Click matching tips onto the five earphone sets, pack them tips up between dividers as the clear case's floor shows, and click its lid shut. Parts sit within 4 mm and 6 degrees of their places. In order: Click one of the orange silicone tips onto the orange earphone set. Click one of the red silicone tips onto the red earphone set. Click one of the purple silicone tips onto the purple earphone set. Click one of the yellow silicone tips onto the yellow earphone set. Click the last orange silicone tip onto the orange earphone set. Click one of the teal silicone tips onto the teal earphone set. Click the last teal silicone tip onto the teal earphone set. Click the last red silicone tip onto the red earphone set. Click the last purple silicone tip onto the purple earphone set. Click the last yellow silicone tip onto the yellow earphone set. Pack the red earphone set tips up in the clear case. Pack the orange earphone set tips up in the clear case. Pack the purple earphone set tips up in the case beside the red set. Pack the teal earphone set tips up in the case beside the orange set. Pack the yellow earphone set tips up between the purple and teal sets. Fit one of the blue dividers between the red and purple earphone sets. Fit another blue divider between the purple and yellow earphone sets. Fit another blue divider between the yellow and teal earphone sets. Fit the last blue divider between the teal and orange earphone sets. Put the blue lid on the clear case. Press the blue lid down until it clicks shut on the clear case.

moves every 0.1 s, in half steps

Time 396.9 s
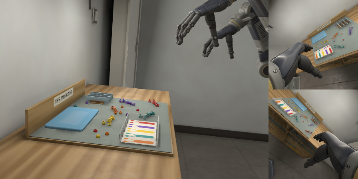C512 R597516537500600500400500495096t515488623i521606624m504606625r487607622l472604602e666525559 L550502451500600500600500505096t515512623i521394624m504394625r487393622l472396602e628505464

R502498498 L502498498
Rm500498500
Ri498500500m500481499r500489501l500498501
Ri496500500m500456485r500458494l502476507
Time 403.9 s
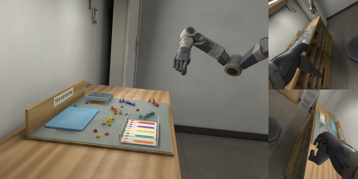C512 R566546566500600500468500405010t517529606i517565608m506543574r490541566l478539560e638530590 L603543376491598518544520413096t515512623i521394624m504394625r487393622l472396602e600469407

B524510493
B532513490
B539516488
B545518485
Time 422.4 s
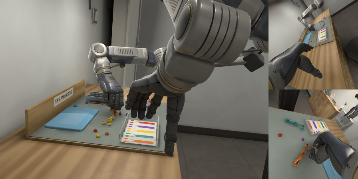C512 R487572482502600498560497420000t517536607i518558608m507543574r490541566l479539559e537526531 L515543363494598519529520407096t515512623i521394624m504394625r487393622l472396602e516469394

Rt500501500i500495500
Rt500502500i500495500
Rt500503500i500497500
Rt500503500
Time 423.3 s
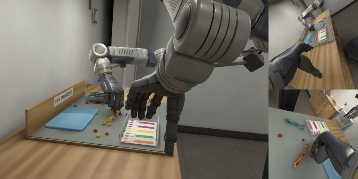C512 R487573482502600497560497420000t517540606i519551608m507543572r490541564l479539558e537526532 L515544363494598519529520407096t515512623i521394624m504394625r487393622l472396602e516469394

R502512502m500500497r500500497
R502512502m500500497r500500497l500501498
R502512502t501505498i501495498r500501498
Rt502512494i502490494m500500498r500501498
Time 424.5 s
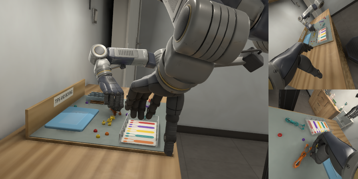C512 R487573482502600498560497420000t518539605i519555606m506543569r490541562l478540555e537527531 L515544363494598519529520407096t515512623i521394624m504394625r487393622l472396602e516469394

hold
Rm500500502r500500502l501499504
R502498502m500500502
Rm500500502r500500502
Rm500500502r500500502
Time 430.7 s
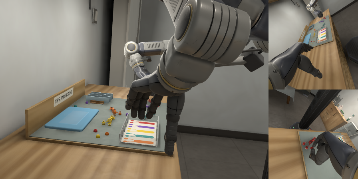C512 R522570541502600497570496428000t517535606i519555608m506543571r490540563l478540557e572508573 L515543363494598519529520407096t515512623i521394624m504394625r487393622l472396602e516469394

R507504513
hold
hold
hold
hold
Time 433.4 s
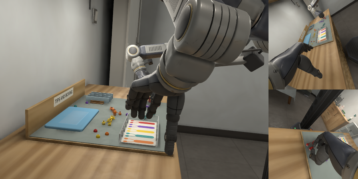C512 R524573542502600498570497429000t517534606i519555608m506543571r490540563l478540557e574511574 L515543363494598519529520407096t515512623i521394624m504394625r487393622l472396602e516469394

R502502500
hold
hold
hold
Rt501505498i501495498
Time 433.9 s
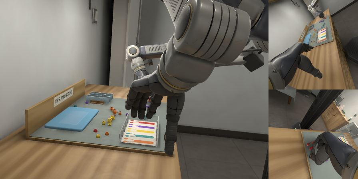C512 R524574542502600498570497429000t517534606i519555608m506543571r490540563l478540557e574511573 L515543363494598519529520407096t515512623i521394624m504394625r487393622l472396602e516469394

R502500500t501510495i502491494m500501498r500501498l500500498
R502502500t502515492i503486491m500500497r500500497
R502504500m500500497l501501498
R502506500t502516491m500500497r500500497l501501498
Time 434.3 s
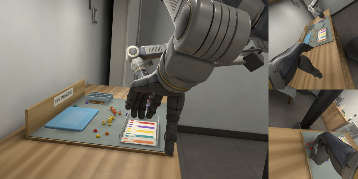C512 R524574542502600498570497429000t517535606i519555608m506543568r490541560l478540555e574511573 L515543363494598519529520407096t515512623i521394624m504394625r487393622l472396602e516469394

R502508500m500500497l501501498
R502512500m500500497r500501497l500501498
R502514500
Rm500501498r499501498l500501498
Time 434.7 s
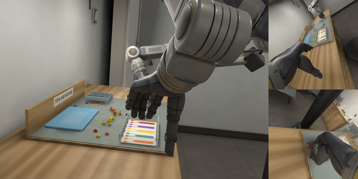C512 R524575542502600498570497429000t517535606i519555608m506544564r490542557l479542552e574511573 L515544363494598519529520407096t515512623i521394624m504394625r487393622l472396602e516469394

hold
hold
R502504500t501508496i502492496
R502496500t500500501i500499500m500499501r501500501l500500501
R502494500t500498500i500501500e500492502
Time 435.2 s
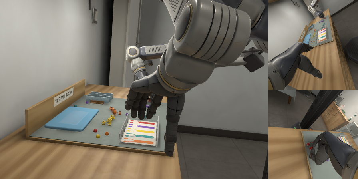C512 R524575542503600498570497429000t518535606i519555608m506544564r490542556l478542551e574511573 L515544363494598519529520407096t515512623i521394624m504394625r487393622l472396602e516469394

R502492502t500496501i499503500e498488502
R502484500t500495501i499506500
R502478500t500498500i499507500m500500505r499499502l501498503
R502484500m500500506r500497504l500499503
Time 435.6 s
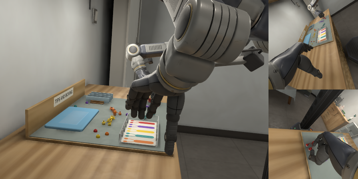C512 R525572542502600498570497429007t517530607i518561608m506543565r491542558l478541553e574509574 L515543363494598519529520407096t515512623i521394624m504394625r487393622l472396602e516469394

Rm500500506r499499506l500498505
Rm500500505l500499504
Rm500500504r500501503
R501498496r500500502
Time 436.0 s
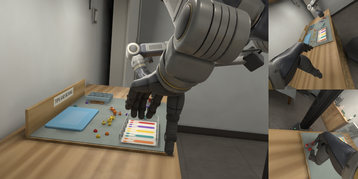C512 R524571542502600498570497429007t517531607i518563608m506543573r490540564l478539558e574509574 L515543363494598519529520407096t515512623i521394624m504394625r487393622l472396602e516469394

R494496481500508502500r500500502l501500501
R483492459500518502500r500500502
R468492431500532500500e484510491
R458494411498546500500l500500501e483514489
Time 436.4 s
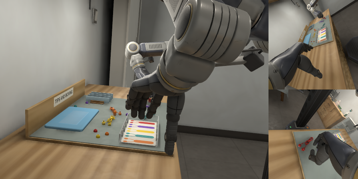C512 R520570533502600498560498420007t517531606i518563608m506543574r490540566l479539559e572510573 L515543363494598519529520407096t515512623i521394624m504394625r487393622l472396602e516469394

R459494407498556500500e490520490
R459496409498562500500e498522492
R459498411498564500500e499518494
R460500413498564500500
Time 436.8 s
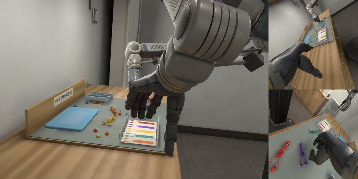C512 R511569513501600497519497402007t517531606i518563608m506543574r490540566l479539560e571514571 L515543363494598519529520407096t515512623i521394624m504394625r487393622l472396602e516469394

R459504411498564500500
R459508411498560502500e481510488
R464516420498546502500e472506484
R471520433498534502500e467506481
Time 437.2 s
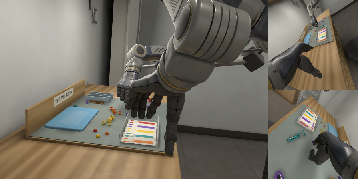C512 R502572494499600496477496403007t517531606i518563608m506543574r490540566l479539560e566516568 L515543363494598519529520407096t515512623i521394624m504394625r487393622l472396602e516469394

R479520451498522502500e474506483
R487514470498514502500
R495506487
hold
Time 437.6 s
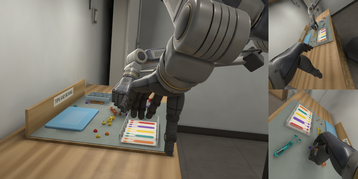C512 R498575487498600496465495406007t517531606i518563608m506543574r490540566l479539560e562517566 L515543363494598519529520407096t515512623i521394624m504394625r487393622l472396602e516469394

hold
R502500502500500500500
hold
hold
R502500502
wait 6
R507502496
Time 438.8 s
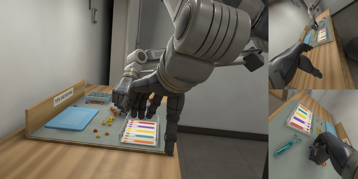C512 R498575487498600496465495406007t517531606i518563608m506543574r490540566l479539560e563517566 L515543363494598519529520407096t515512623i521394624m504394625r487393622l472396602e516469394

R512504491
R511508493
R504510499
hold
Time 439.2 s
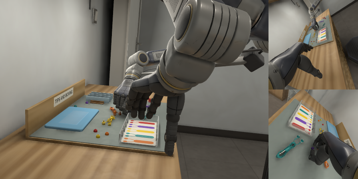C512 R500577486498600496465495406007t517531606i518563608m506543574r490540566l479539560e563519566 L515543363494598519529520407096t515512623i521394624m504394625r487393622l472396602e516469394

hold
hold
R502502500t500505500i500495500
R502504500
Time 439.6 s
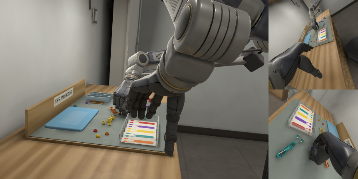C512 R500578486498600496465495406004t517533606i518561608m506543574r490540566l479539560e563519566 L515543363494598519529520407096t515512623i521394624m504394625r487393622l472396602e516469394

Ri501495500
Ri501495500
Rt500501500i501495500
Rt500497499i500499499
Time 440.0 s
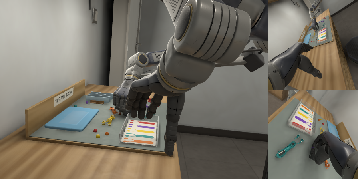C512 R500578486498600496465495406000t517535607i519557609m506543574r490540566l479539560e563519565 L515543363494598519529520407096t515512623i521394624m504394625r487393622l472396602e516469394

Rt501499499i500499498m500500499r500500499l500500499
Rt500501499i500498499m500500498r500500498l500500498
Rm500500497r500500497
Ri500498500l501500498
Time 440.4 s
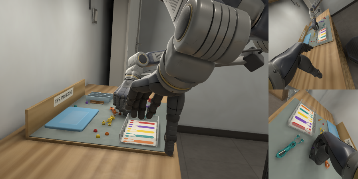C512 R500578486498600496465495406000t517534606i519556608m506543571r490540564l478539558e563519565 L515543363494598519529520407096t515512623i521394624m504394625r487393622l472396602e516469394

hold
R502492500i500498499m500500499
R502484500
R502482502t500502499
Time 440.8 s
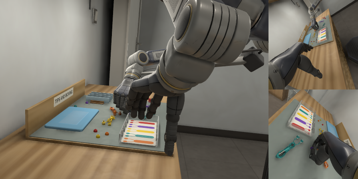C512 R500576486498600496466495406000t517534606i519555608m506543570r490540563l479539557e563518566 L515543363494598519529520407096t515512623i521394624m504394625r487393622l472396602e516469394

R502486502r500501499
R502492500
hold
R502498500
hold
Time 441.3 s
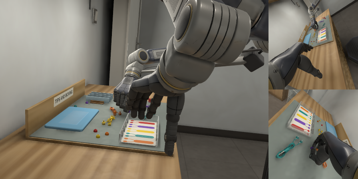C512 R500574486498600496465496406000t517535606i519555608m506543570r490541562l479539557e563518566 L515543363494598519529520407096t515512623i521394624m504394625r487393622l472396602e516469394

R503498503
R506492517500508500500
R508482535500518500500e528482523
R514474560500532500500e548472532
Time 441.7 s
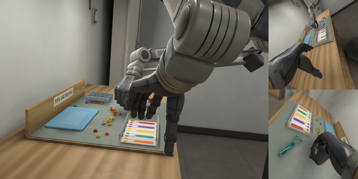C512 R500573490498600496459496409000t517535606i519555608m506543570r490541562l479539557e566516569 L515544363494598519529520407096t515512623i521394624m504394625r487393622l472396602e516469394

R517472576502546498500
R516480572502554498500
R516492560500556498500
R512498555500558500500
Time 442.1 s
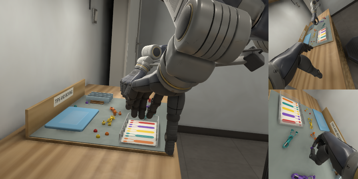C512 R504569505498600497428497431000t517535606i519555608m506543570r490541562l479539557e581511576 L515543363494598519529520407096t515512623i521394624m504394625r487393622l472396602e516469394

R512500553502560500500
R511498551502560498500
R512500553500558498500
R513500559500556500500e542526497
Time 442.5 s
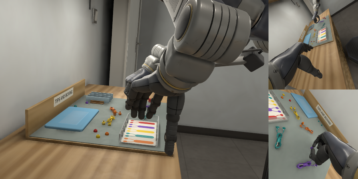C512 R506569517498600499405497469000t517535606i519555608m506543570r490541562l479539557e592514577 L515543363494598519529520407096t515512623i521394624m504394625r487393622l472396602e516469394

R514500562502554500500e538524496
R514502564502544500500e538520494
R514504560500534500500e538512496
R510506545500524500500
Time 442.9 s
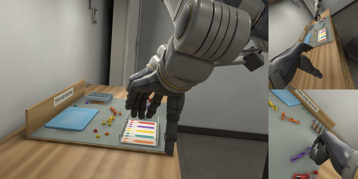C512 R509569531497600500400497503000t517535606i519555608m506543570r490541562l479539557e601518576 L515543363494598519529520407096t515512623i521394624m504394625r487393622l472396602e516469394

R506506527502514500500
R505504511
R502502502
hold
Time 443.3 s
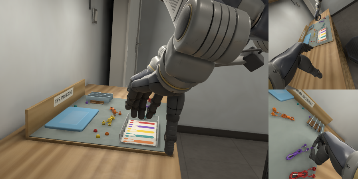C512 R509570534498600501400498509000t517535606i519555608m506543570r490541562l479539557e603519575 L515543363494598519529520407096t515512623i521394624m504394625r487393622l472396602e516469394

hold
R502498500
hold
hold
R502498498
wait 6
R503500497
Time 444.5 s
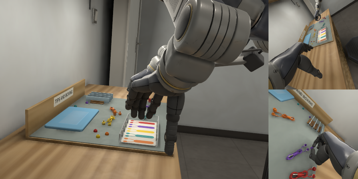C512 R509570534498600501400498509000t517535606i519555608m506543570r490541562l479539557e603519575 L515543363494598519529520407096t515512623i521394624m504394625r487393622l472396602e516469394

R506504492
R508508488498500502500
R506508490
R503506495
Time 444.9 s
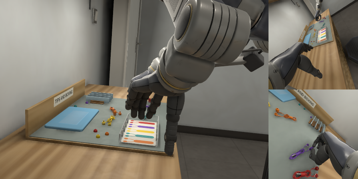C512 R510572532497600500400497509000t517535606i519555608m506543570r490541562l479539557e604521574 L515543363494598519529520407096t515512623i521394624m504394625r487393622l472396602e516469394

R502506500
R500504502
R498504502
hold
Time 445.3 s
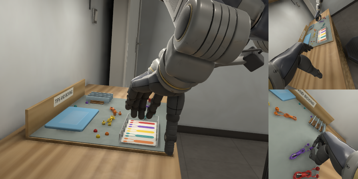C512 R510573532497600500400497509000t517535606i519555608m506543570r490541562l479539557e604522574 L515543363494598519529520407096t515512623i521394624m504394625r487393622l472396602e516469394

R500502502
R502502502
R502502500
hold
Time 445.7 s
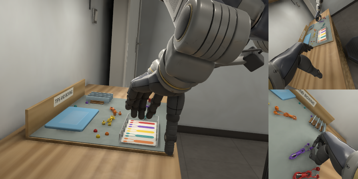C512 R510574533497600500400497509000t517535606i519555608m506543570r490541562l479539557e604522574 L515543363494598519529520407096t515512623i521394624m504394625r487393622l472396602e516469394

hold
R502500500t501502499i500497498
Rt501505498i501495497m500500498r500500499l500501498
R502502500t501507497i501493496m500500497r500500497l500500498
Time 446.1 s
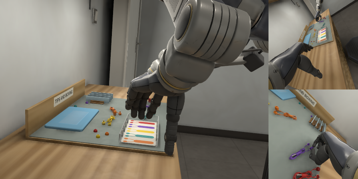C512 R510574533497600500400497509000t517535606i519555608m507543570r490541562l479540556e604522574 L515543363494598519529520407096t515512623i521394624m504394625r487393622l472396602e516469394

R502504500t501507497m500500497l500500498
R502508500t502508497i502492496m500500497r500500497l500500498
R502512500t502510496i502491495m500500497r500501497l500501498
R502512500t502511494i502490494m500500497l500501498
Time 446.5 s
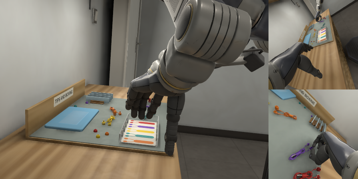C512 R510574533496600500400496509000t518534607i520555607m507544566r490541558l479540554e604523574 L515543363494598519529520407096t515512623i521394624m504394625r487393622l472396602e516469394

R504512499t502513493i502489494m500501498r499501498l500501498
R504512499t502515492i502488493m500501498r499501498l500501498
Rt503516491i503487493
Rt502516491m500501499r500501499
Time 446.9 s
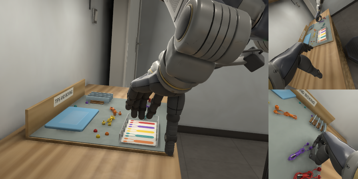C512 R510575533496600500400496509000t518534607i519555607m507545563r490542556l478542551e605523573 L515543363494598519529520407096t515512623i521394624m504394625r487393622l472396602e516469394

hold
Rt502518490i503485491
R502512500t503519489
R502514500i504484490
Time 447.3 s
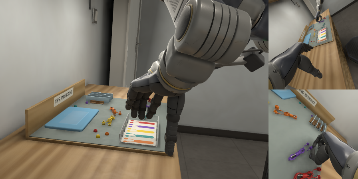C512 R510575532496600500400496509001t518534607i519555607m507545563r490543556l478542551e605523573 L515543363494598519529520407096t515512623i521394624m504394625r487393622l472396602e516469394

Rt503520488
hold
hold
R502502500t501510495i502491496
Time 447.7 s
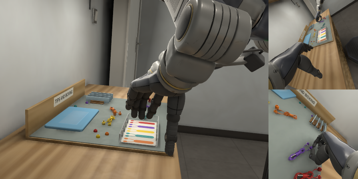C512 R510575532496600500400496509001t518534607i519555607m507545563r490543556l478542551e605523573 L515543363494598519529520407096t515512623i521394624m504394625r487393622l472396602e516469394

R502492500502500498500t500500501i500499500
R502490500t500498500i500501500
R502488500t500497500i499503499
R502482500t500495500i499506500m500500501e495486507
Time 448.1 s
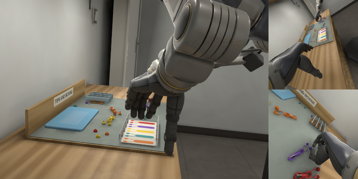C512 R510573532497600500400497509004t518532607i519556607m507545563r490543556l478542551e604522574 L515543363494598519529520407096t515512623i521394624m504394625r487393622l472396602e516469394

R502480500t500498499i499507500m500499505r500499502l500499501
R502486500m500499506r500498506l501498505
Rm500500506r500498505l500498504
Rm500500506r500497505l501498504
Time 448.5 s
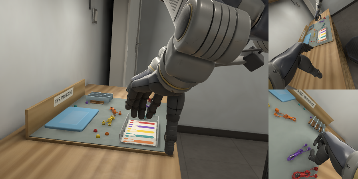C512 R510571532497600500400497509007t518531606i518562607m507544569r490541561l478540555e603520575 L515543363494598519530520407096t515512623i521394624m504394625r487393622l472396602e516469394

Ri500501501m500499505r500498503l501499503
R501498496r500499503
R496496480500494500500m500500502
R489492459500486500500l500500502
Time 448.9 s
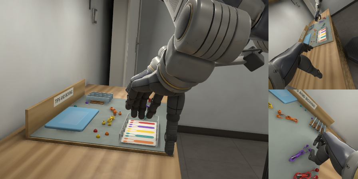C512 R509570530497600500400497505007t518531606i518563608m507544574r490539564l479539558e602520575 L515543363494598519529520407096t515512623i521394624m504394625r487393622l472396602e516469394

R480492429500474500500r500501501
R471494400500462500500r500501501e415494496
R468496386500454500500r500501501e400488492
R468498384500448500500e398486484
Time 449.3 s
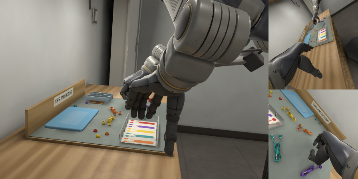C512 R503570508498600500403498475008t518531606i518563608m507544574r490540565l479539559e585519574 L515544363494598519529520407096t515512623i521394624m504394625r487393622l472396602e516469394

R468498384498446500500r500500501e398484476
R467498382498446500500e396482466
R467498382498444500500e395484454
R466498385498444500500e402484446
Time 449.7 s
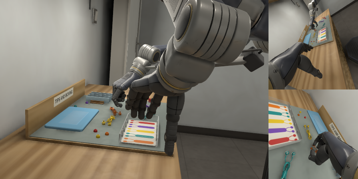C512 R495569482499600498422498438008t518531606i518563608m507544574r490540566l479539559e562515566 L515543363494598519529520407096t515512623i521394624m504394625r487393622l472396602e516469394

R466500385498446502500e405490431
R466500385498446502500e411494422
R468498384498446502500
R468500386498446502500
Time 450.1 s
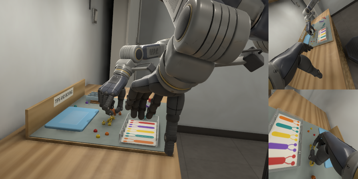C512 R487569456499600498454498411008t518531606i518563608m507544574r490540566l479539559e542513549 L515544363494598519529520407096t515512623i521394624m504394625r487393622l472396602e516469394

R469506388496448501500
R470510394496454501500e447516383
R476516411498464502500e462510394
R480522431499474504500e476510409
